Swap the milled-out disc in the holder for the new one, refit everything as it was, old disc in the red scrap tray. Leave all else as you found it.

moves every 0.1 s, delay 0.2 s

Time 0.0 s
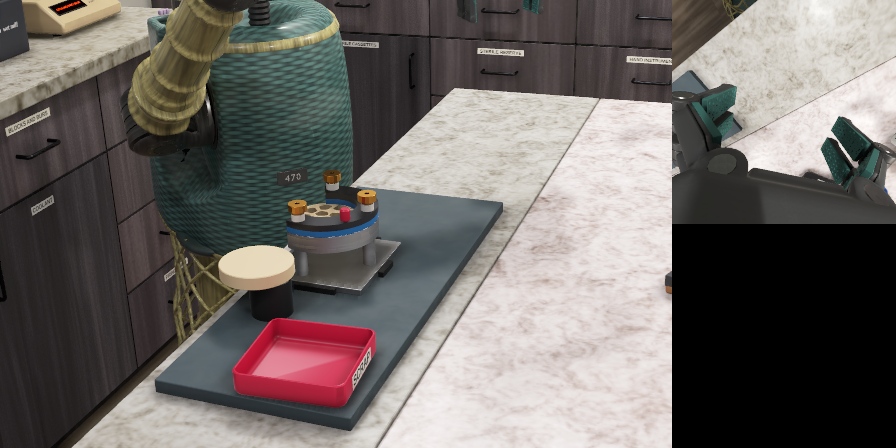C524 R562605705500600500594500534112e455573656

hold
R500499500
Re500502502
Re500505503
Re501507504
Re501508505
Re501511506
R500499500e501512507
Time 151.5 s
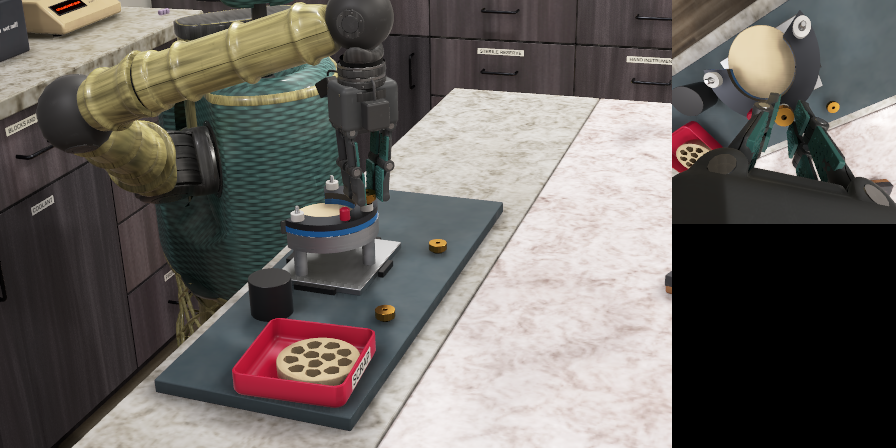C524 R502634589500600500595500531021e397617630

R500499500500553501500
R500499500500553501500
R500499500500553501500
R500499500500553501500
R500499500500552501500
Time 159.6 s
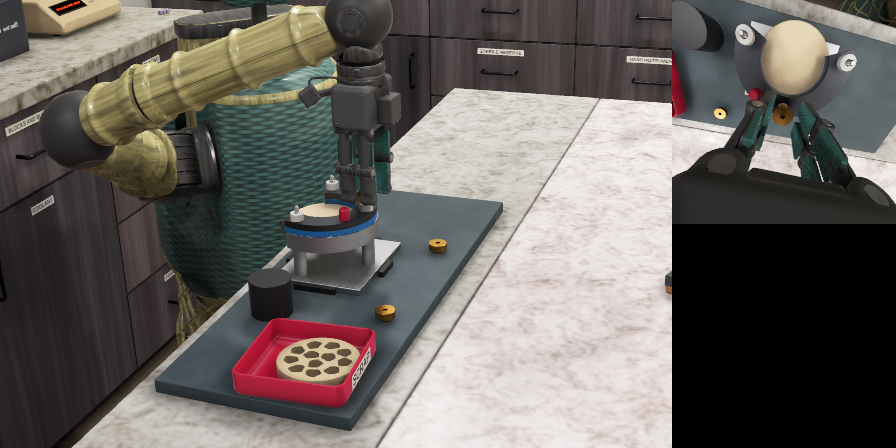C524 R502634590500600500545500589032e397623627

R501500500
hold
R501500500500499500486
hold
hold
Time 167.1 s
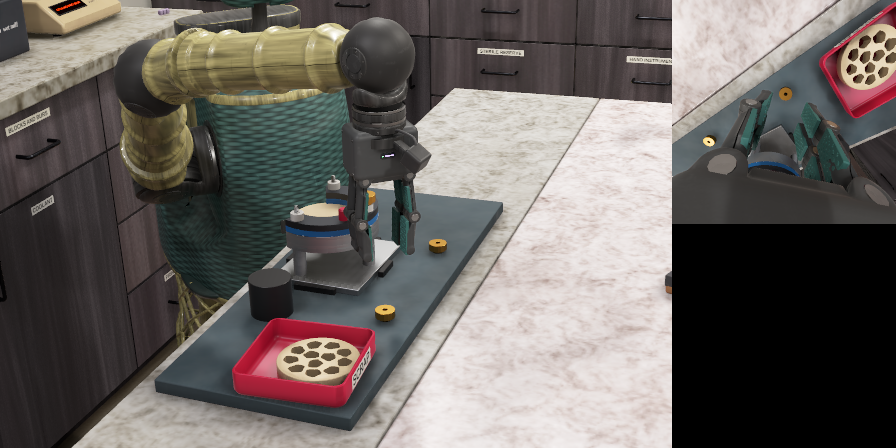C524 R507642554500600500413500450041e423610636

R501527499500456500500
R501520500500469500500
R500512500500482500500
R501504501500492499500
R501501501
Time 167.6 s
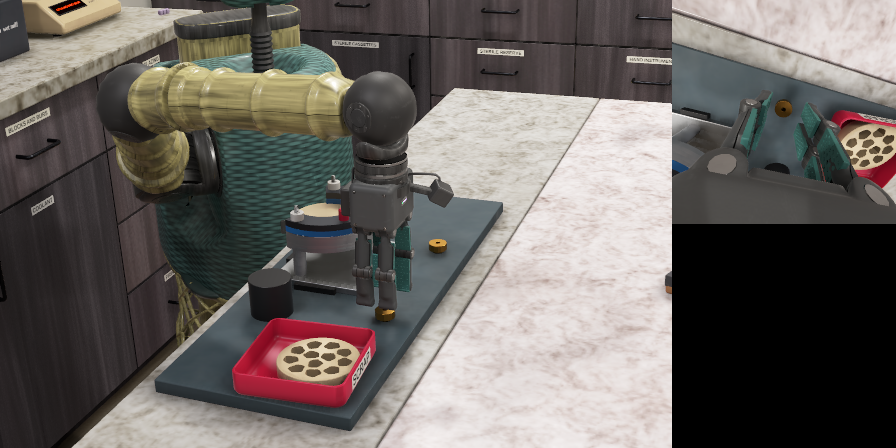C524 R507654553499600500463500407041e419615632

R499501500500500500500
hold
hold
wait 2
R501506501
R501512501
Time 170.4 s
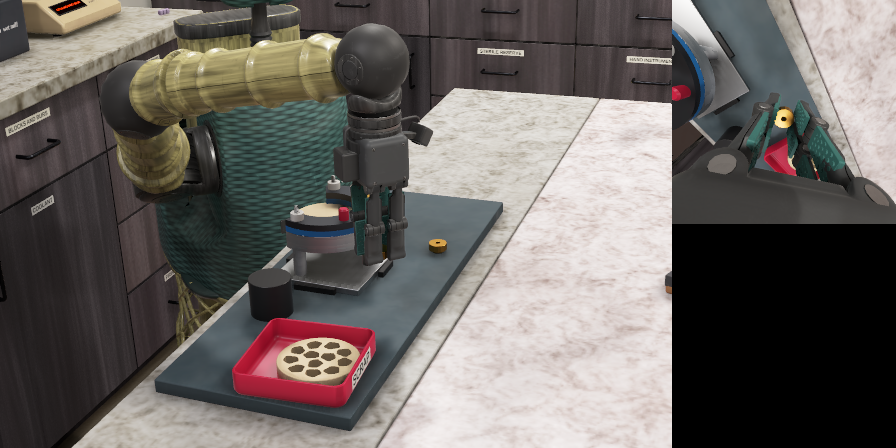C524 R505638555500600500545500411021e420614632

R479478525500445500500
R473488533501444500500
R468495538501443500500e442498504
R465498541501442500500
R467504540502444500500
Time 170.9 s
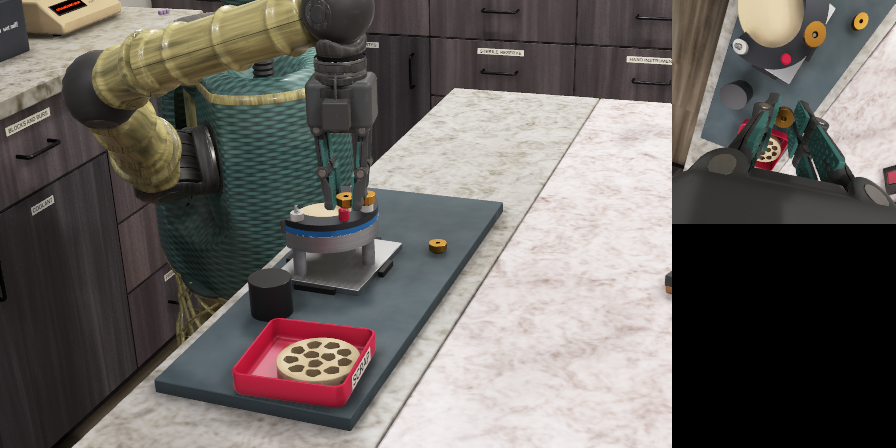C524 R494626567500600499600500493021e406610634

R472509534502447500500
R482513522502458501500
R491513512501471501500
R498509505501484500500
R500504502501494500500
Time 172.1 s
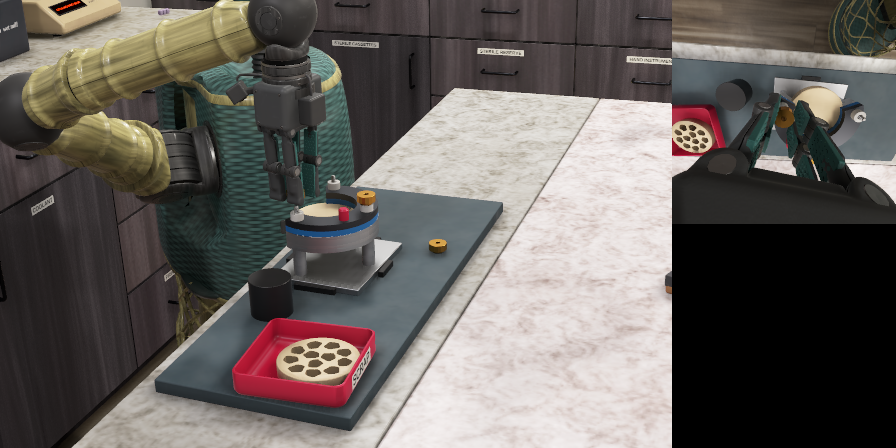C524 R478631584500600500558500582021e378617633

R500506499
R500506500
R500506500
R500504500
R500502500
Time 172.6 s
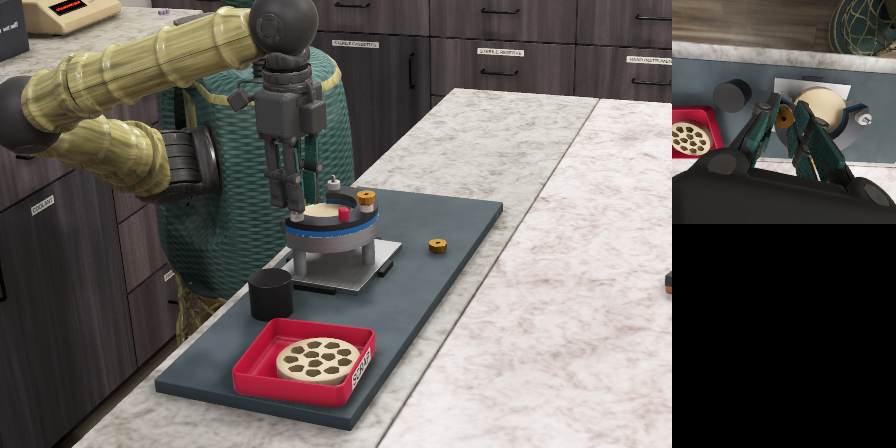C524 R479634584500600500558500582021e377618632

hold
hold
R501501501
R501502501
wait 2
R500502501499522500500
R500502501499544500500
R500502500500552501500
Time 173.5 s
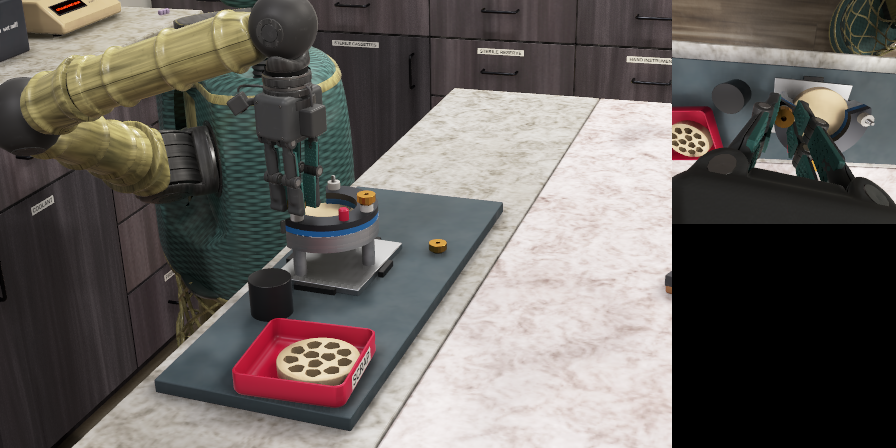C524 R479635584500600500568500574021e376618633

R500502500500553501500
R500502500500553501500
R500502500500553501500
R500501500500553501500
R500501500500553501500
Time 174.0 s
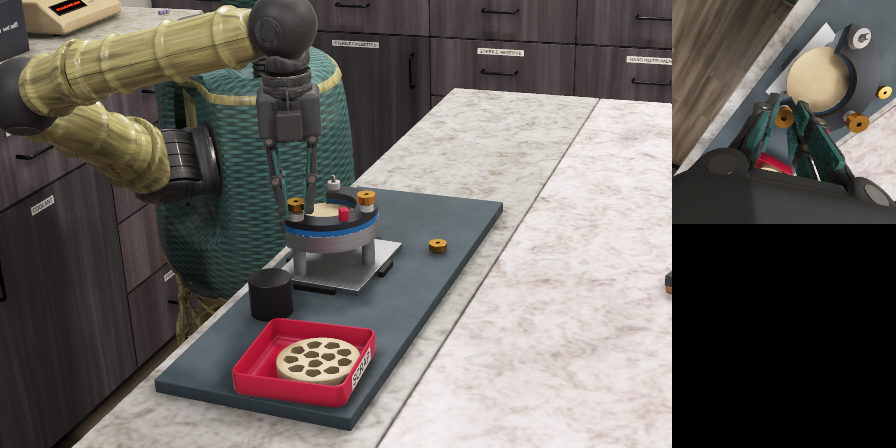C524 R479635584501600500599499484021e376611637

R500501500500553501500
R500501500500553501500
R499501500501553501500
R499501500501553500500
R499501501501553500500
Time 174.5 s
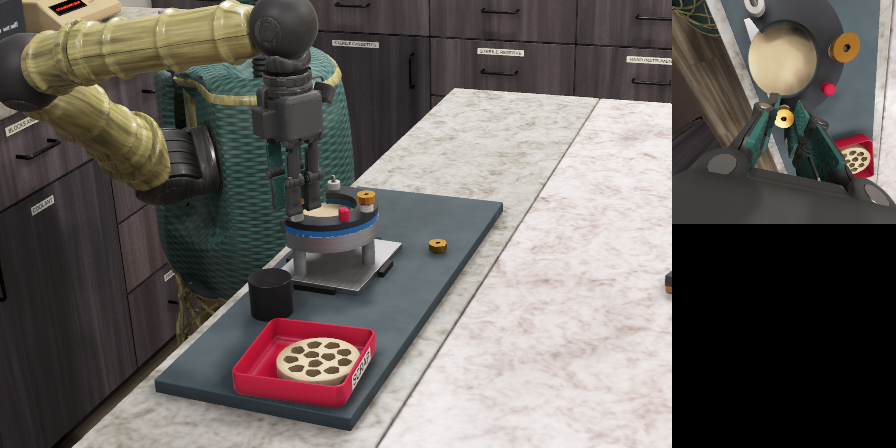C524 R479635584500600499549499413021e377604642

R499501501501554501500
R499501501501553501500
R499501501501553501500
R499501501501553501500
R499501501501554500500
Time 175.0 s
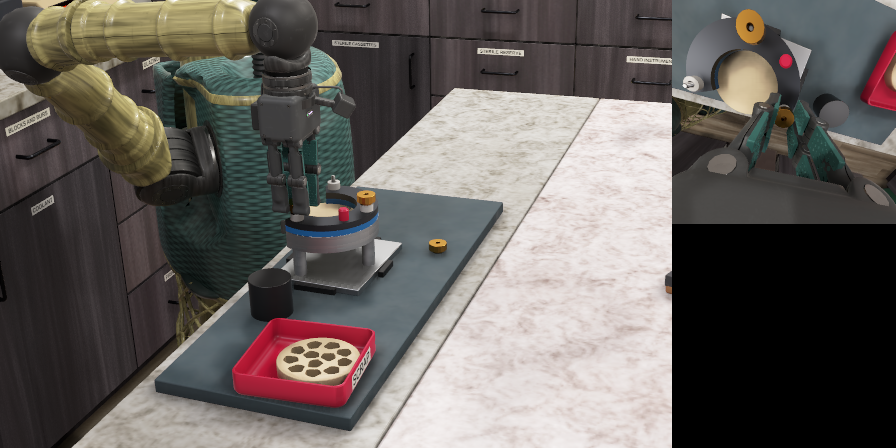C524 R479635583500600499445500416021e379594650

R499500501501554500500
R499500501501553500500
R500500501501553500500
R500500502501552500500
R500500502500553500500e517480520
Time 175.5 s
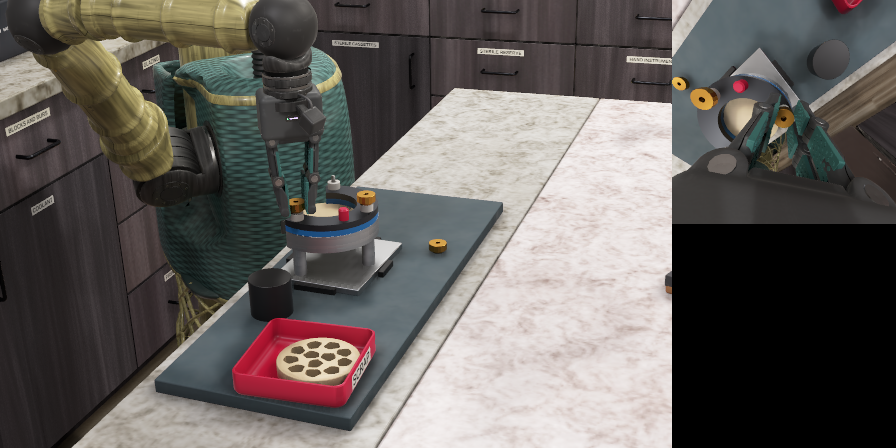C524 R479635583500600499400500491021e383587656

R500500502500553500500
R500500501500553500500
R500500501500553500500
R500500501500553501500
R500499501500553501500
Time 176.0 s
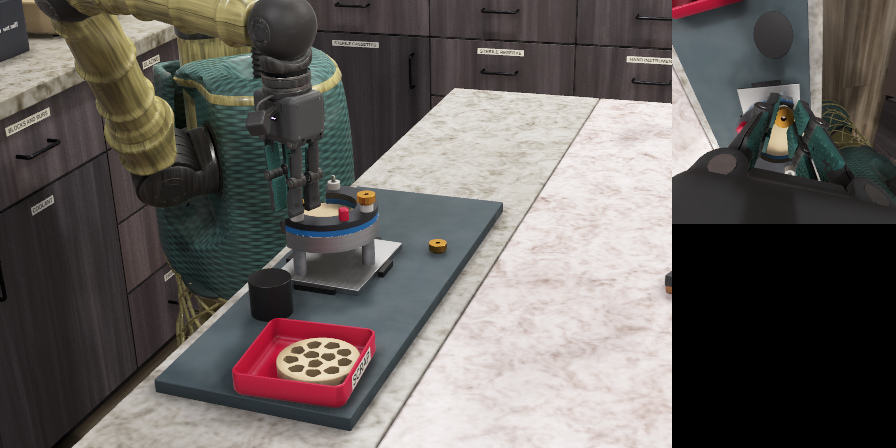C524 R479635583500600500439500579021e391577666

R500499501500553501500e528483522
R500499501500552501500
R500499501500551501500
R500499501500548500500e515495509
R500499501500531500500
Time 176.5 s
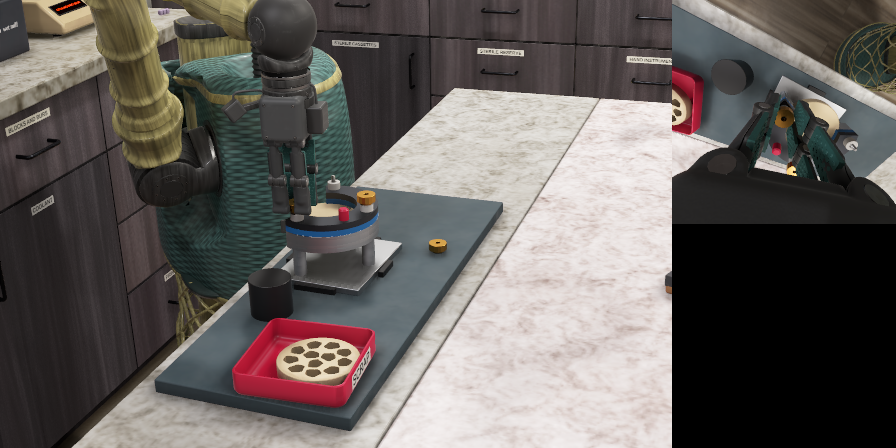C524 R479635584500600500533500594021e404568678

R500499500501511500500
hold
hold
R500499500500500500512
hold
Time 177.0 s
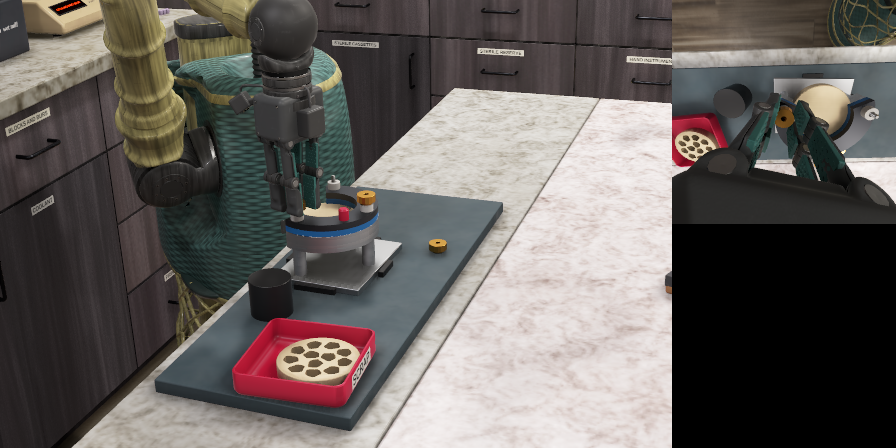C524 R479635584500600500565500576021e409567681

hold
hold
R500500501501490500500
R500500501500469500500
R500500500500453500500
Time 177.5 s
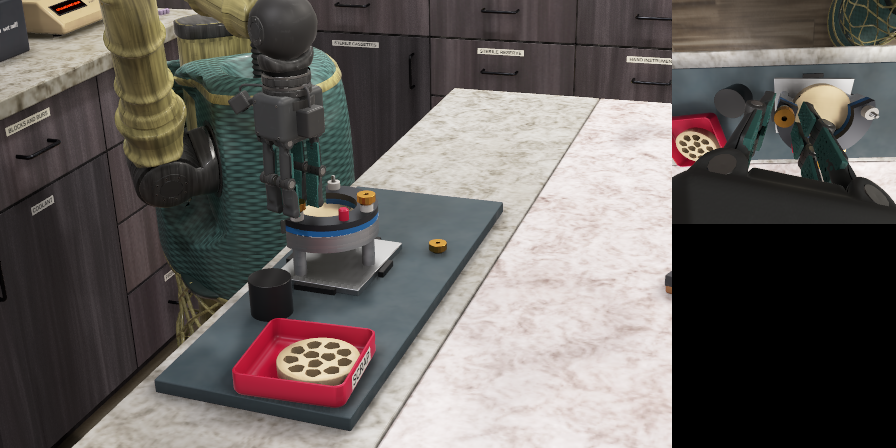C524 R479635584500600500561500579033e408567680

R500500500500447500500
R500501500500447500500
R500500500500447500500
R500500500500447500500
R501500500501447500500
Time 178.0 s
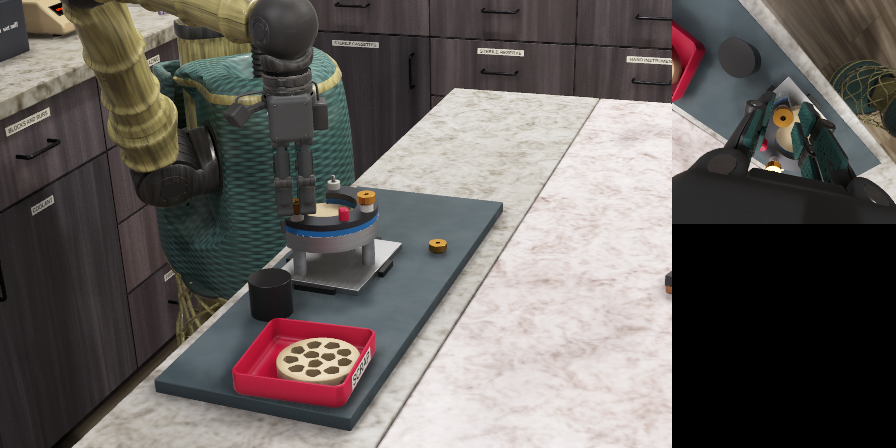C524 R479635584500600499470500595033e394575669

R501500500501447500500
R500500500500448500500
R500500501500448500500
R501500501500447500500
R501501500501447500500
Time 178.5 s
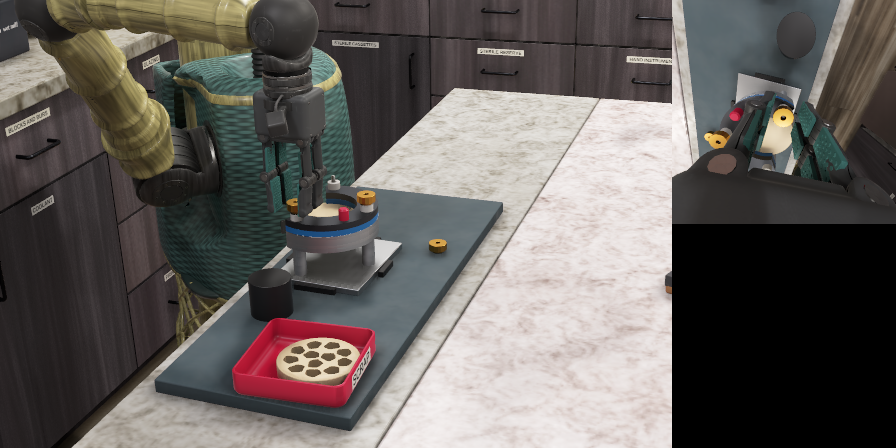C524 R478635584500600500407500536033e386583660

R500501500501447500500
R500500500500447499500
R501500501500447499500
R501500501500447500500
R501501500500447501500
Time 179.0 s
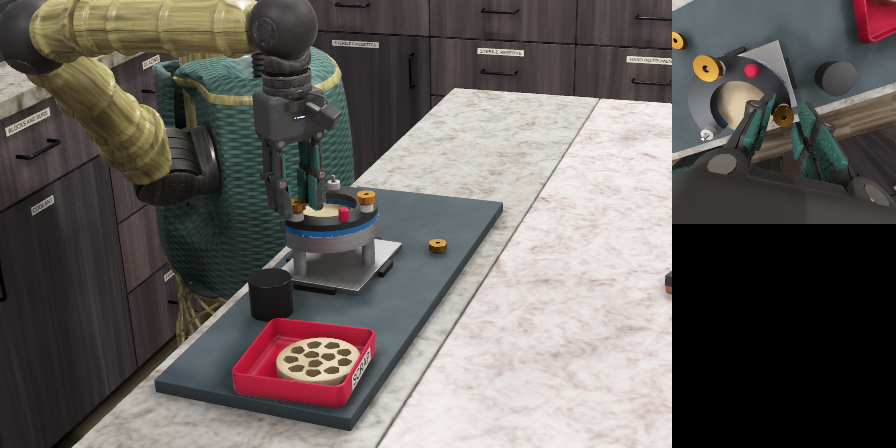C524 R479635584500600499426500432033e379595649

R500500500500447500500
R500499500501447500500
R500500500501447500500
R501501500500447500500
R501500501500446500500
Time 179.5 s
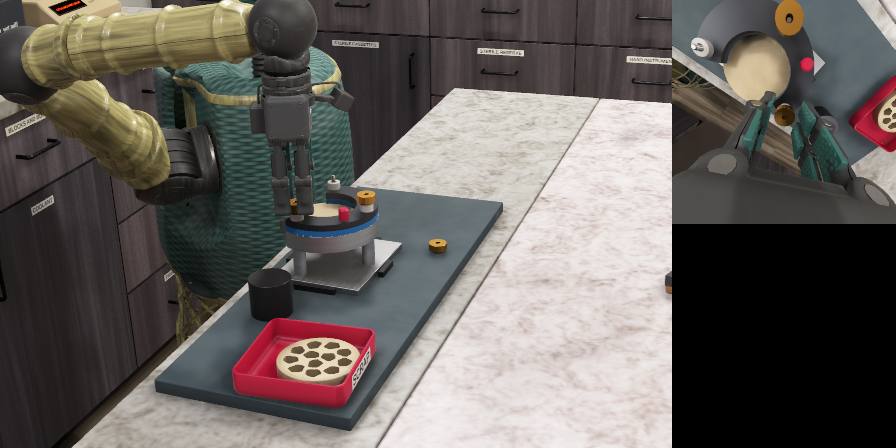C524 R478635584500600500508500400033e377602643

R500500501500446500500
R501500500500447500500
R501500500500447500500
R501500500500447500500
R500500501500447500500
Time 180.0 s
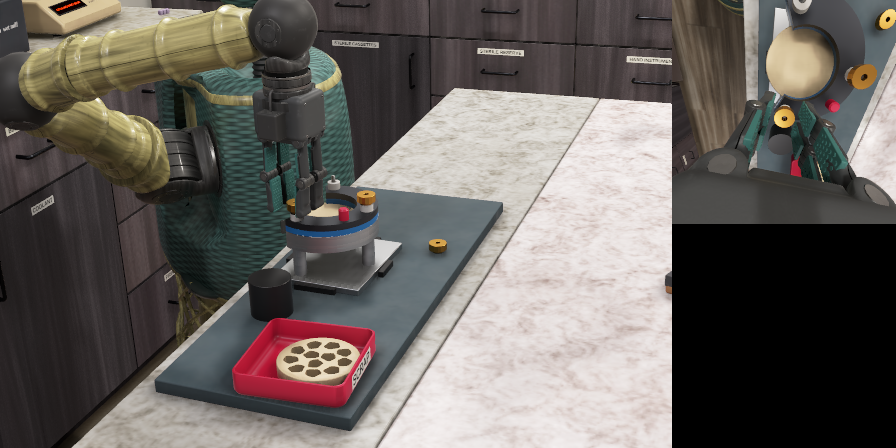C524 R479635584500600500593500463033e376612636

R500500500500447500500
R500499500500447500500
R501500500500447501500
R501500501500447501500
R501500501500457500500
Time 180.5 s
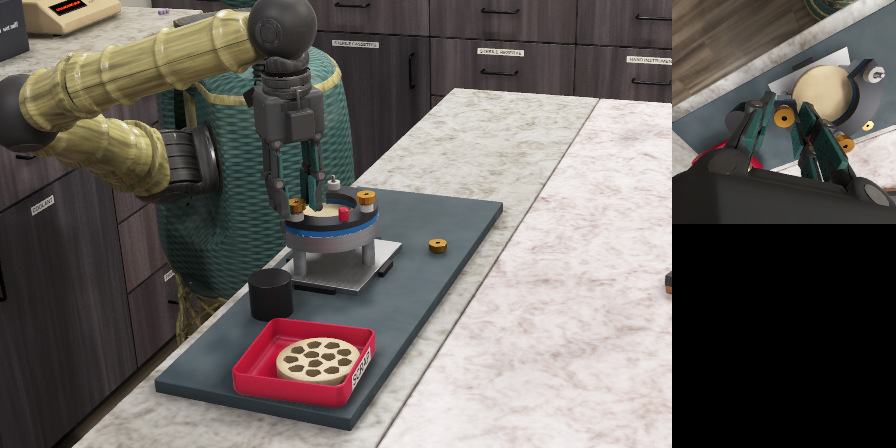C524 R479635583500600500586500550033e376618633

R500500501500478500500
R500500500500494500500
hold
hold
R500500501500500500467
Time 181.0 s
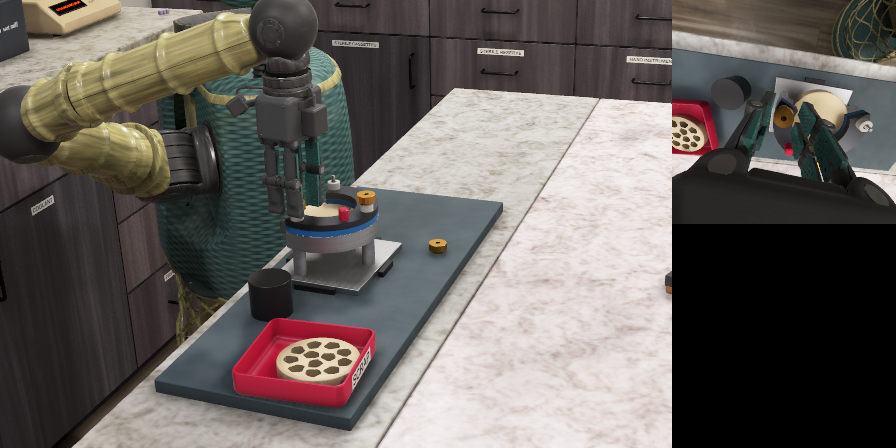C524 R479635584500600500552500586033e377621631

hold
hold
hold
R501500501500511500500
R501500501500532500500
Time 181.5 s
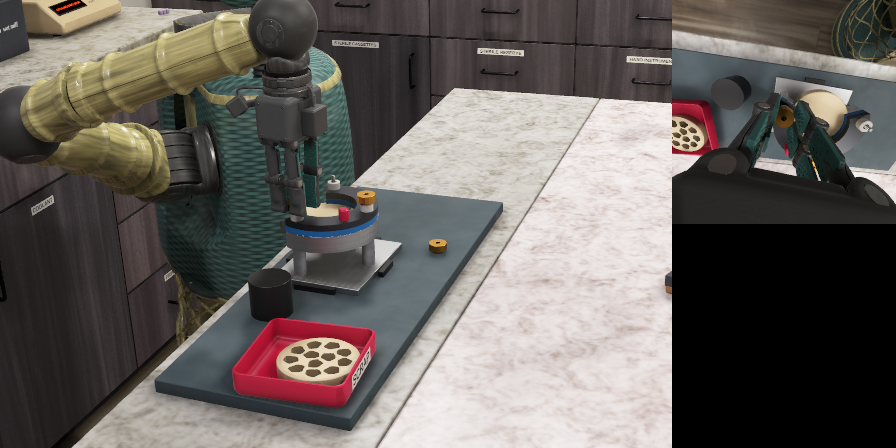C524 R479635584500600500552500586021e377621631

R501500501500547500500
R500500501500552500500
R500500500500553500500
R500500500500554500500
R500500500500553500500
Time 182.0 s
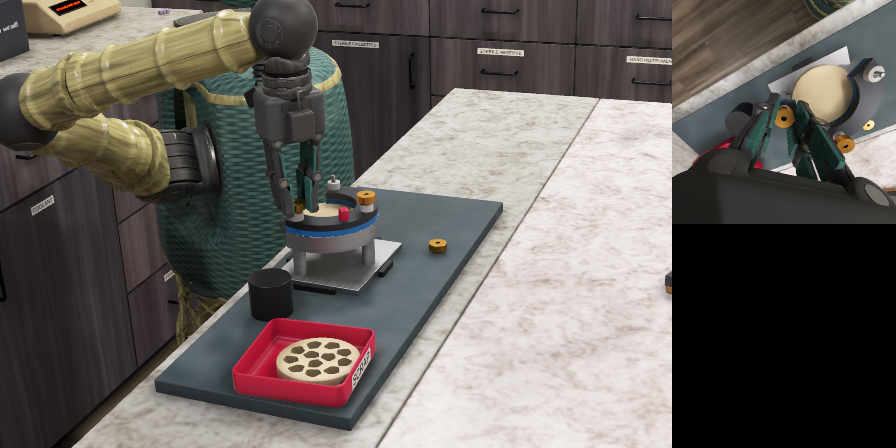C524 R479635584500600500598500521021e376616634

R500500500500553500500
R500500500500553500500
R500500500500553500500
R500500501500554500500
R500500501500554500500
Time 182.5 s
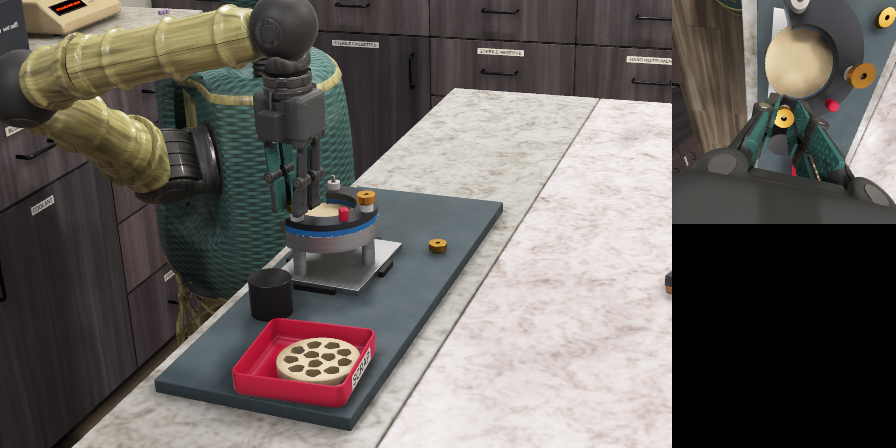C524 R479635584500600500577500436021e376610638

R500500501500553500500
R500499501500553500500
R500499501500553500500
R500499501500553500500
R500499501500553500500
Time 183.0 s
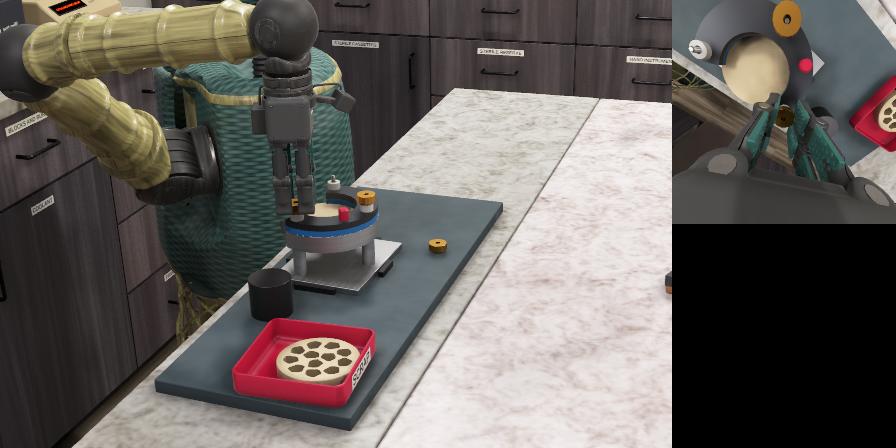C524 R479635584500600500487500401021e377601644

R500499501500553500500
R500499501500553500500
R500499501500553500500
R500499501500553500500
R500499501500553500500
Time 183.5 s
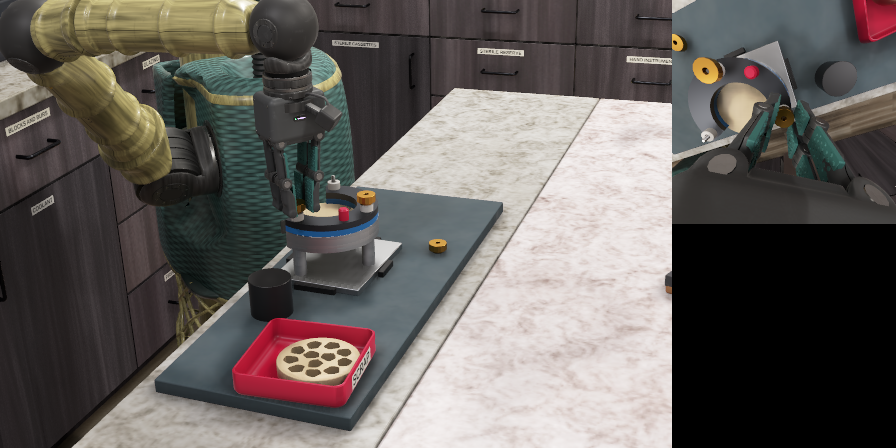C524 R479635583500600500405500468021e381591653

R500499501500554500500
R500499501500553500500
R500499501500553500500
R500499501500553500500
R500499501500553500500
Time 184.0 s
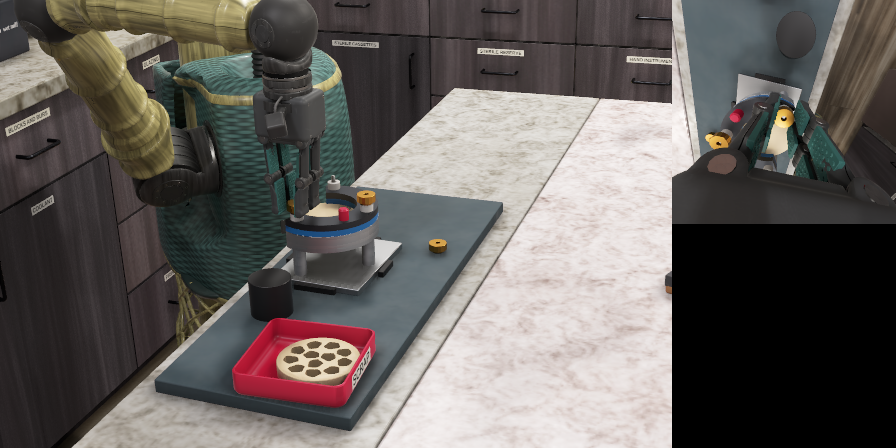C524 R479635583500600500416500555021e386583660

R500499501500553500500
R500499501500553500500
R500499501500553500500
R500499501500553501500
R500499501500553501500
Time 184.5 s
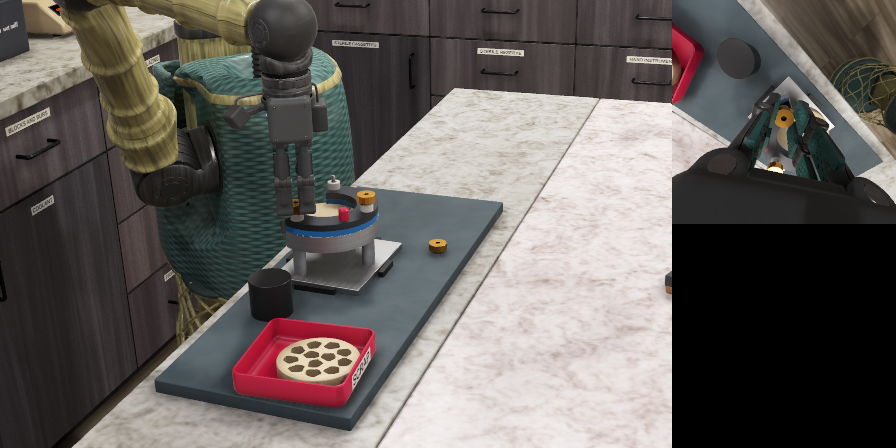C524 R479635584500600500511500599021e397572672

R500499501500543501500
R500499501500522501500
hold
R500499500500501500500
hold
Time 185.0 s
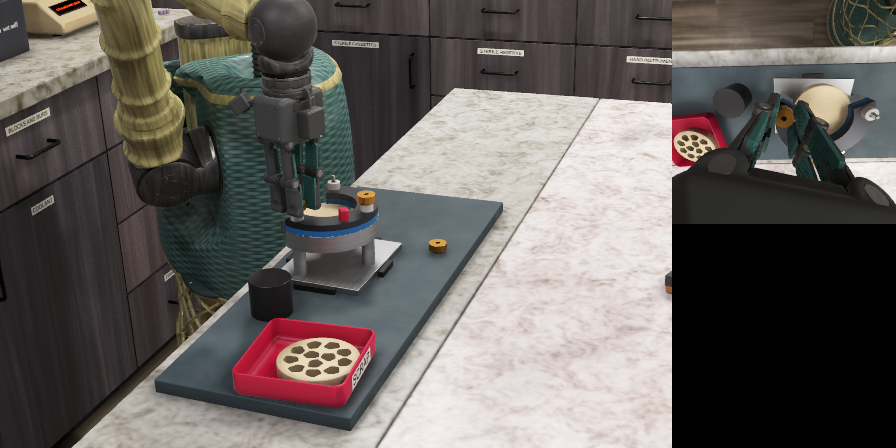C524 R479635584500600500565500576021e406568679

hold
R500499500500499500512
hold
hold
hold
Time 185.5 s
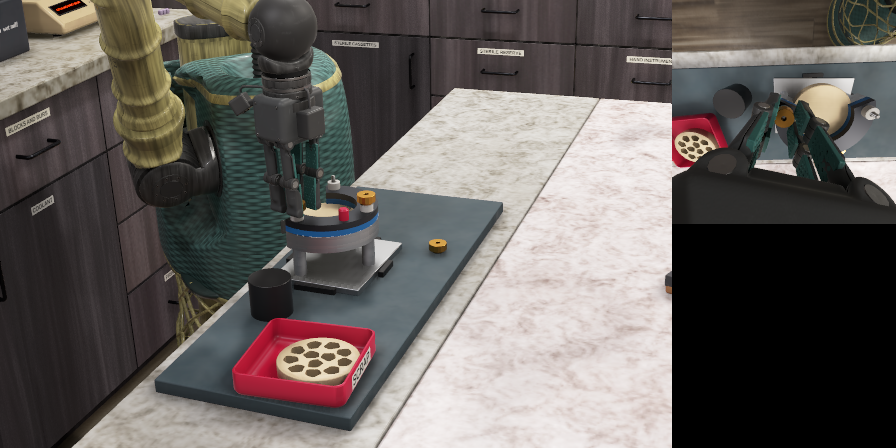C524 R479635584500600500566500576028e406568679

R501500501500490501500
R501500501500469501500
R500500500500453500500
R499501499501448499500
R500500500501447500500
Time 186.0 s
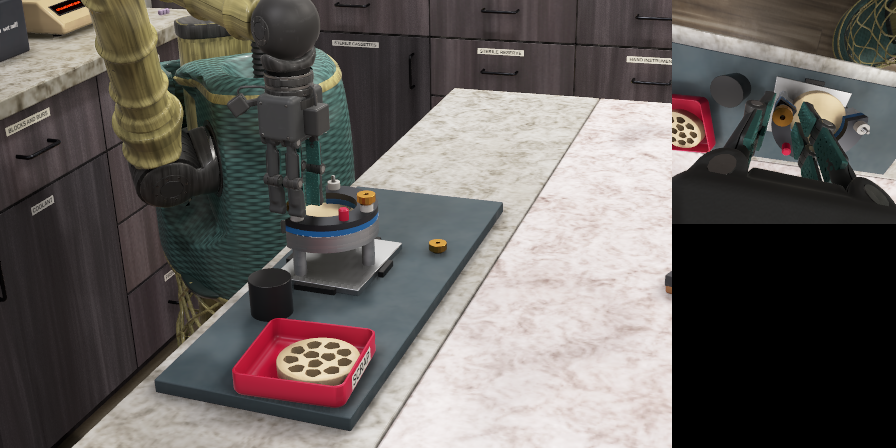C524 R479635584500600499530501595033e400571674

R501500501500446500500e479515482
R501500501500447500500
R500500500500447500500
R500500499500447499500
R500500500501447499500
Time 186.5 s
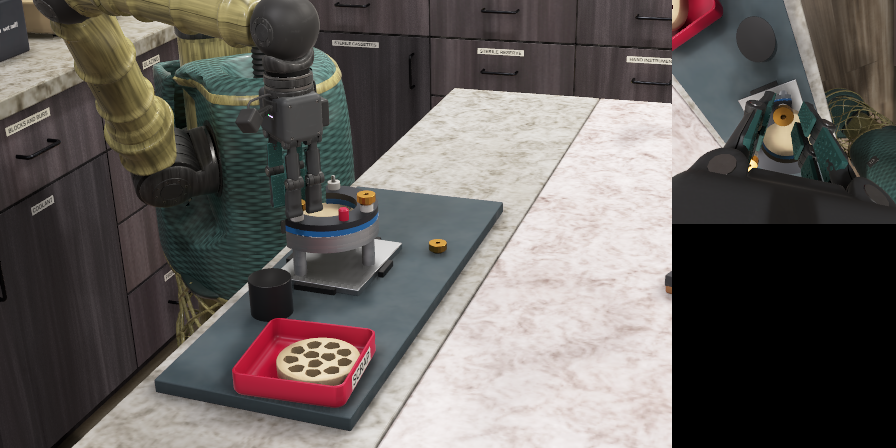C524 R479635584499600500443500582033e391577666

R500500501500447500500
R501500501500447500500
R501500500500447500500
R500500500500448500500
R500501500500448500500
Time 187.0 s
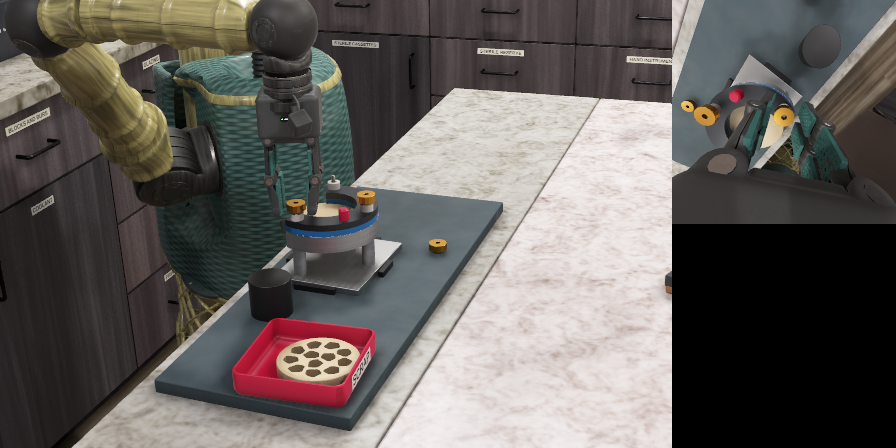C524 R479635584500600500400500495033e382588655

R500501501500447500500
R501500500501447500500
R501500500501447500500
R501500500500447500500
R500500501500446500500
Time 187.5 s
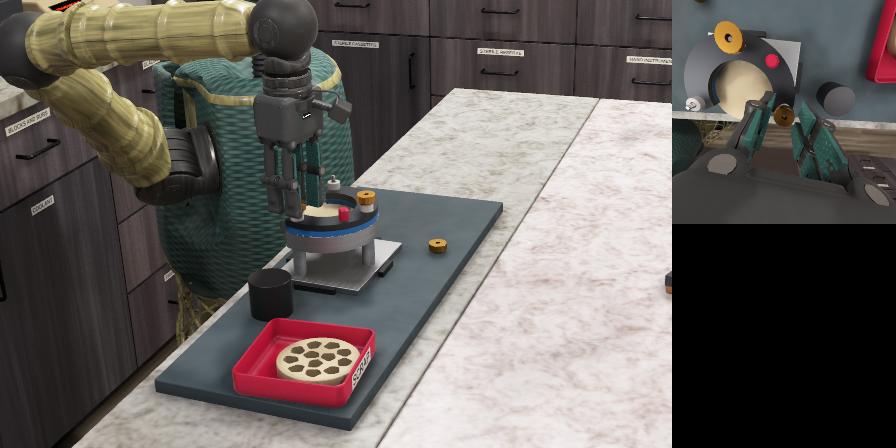C524 R479635584500600500459500409033e378599645

R500500501500447500500
R501500500500447500500
R500500500500447500500
R500500500500447500500
R501500500500447500500
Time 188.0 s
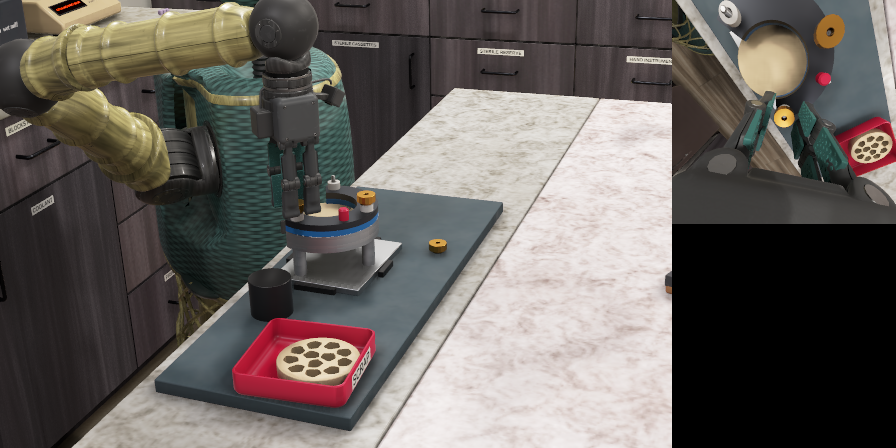C524 R479635584500600500547500412033e376606640

R501500501500447500500
R501500501500447500500
R500500500500447501500
R500500500500447501500
R501500500500447500500
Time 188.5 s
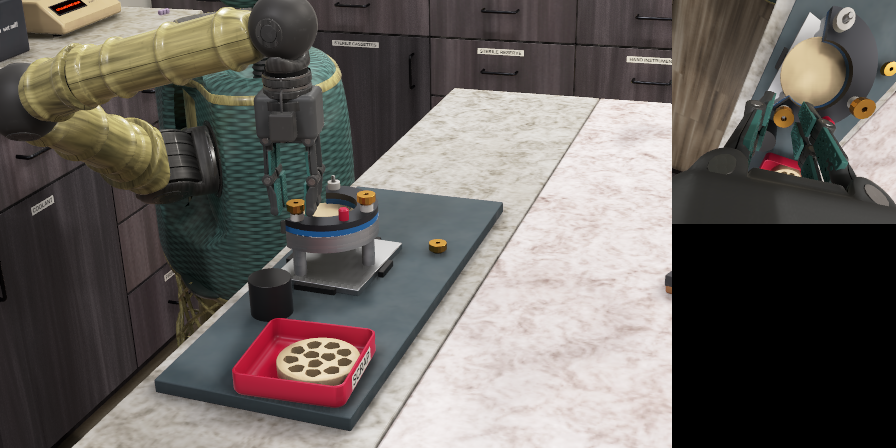C524 R479635584500600500600500502033e376615634

R501500501501446500500
R500500501500446500500
R500500500500457500500
R500500500500479500500
hold
